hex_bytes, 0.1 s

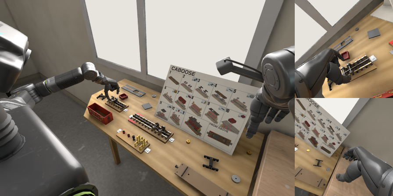R 264 288 287, 0 100 0, 64 0 77, 62, tips 15 9 124, 21 85 126, 4 86 125, -12 86 122, -28 88 109. L -231 512 792, 0 100 0, -64 0 -77, 38, tips 15 -10 124, 15 -83 125, 7 -43 74, -10 -41 66, -21 -39 60. Base. Camera 586, -2 56 82, 100 3 0

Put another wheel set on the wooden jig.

8008008008008008005BB8008008008008008008008008008008008008008008008117FB80C800800800999800800800800800800800800800800800800800800800800800800
